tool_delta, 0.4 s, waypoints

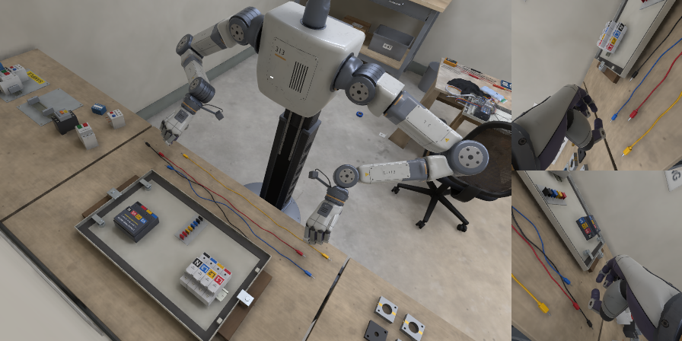R -197 832 800, -38 93 -1, -37 -16 -91, 5, tips 17 32 107, 18 61 108, 6 43 74, -10 40 66, -22 39 60. L 303 834 438, 14 92 -37, 74 15 66, 5, tips 18 -32 107, 18 -61 108, 6 -43 74, -10 -40 66, -22 -39 60. Base. Camera 942, 11 76 64, 99 -14 0

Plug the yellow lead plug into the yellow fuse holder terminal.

R542446542528465514501t500499500i500500500m500500500r500500500l500500500 L478556565473467487499t500500500i500500500m500499500r499500500l500500500 B500500500
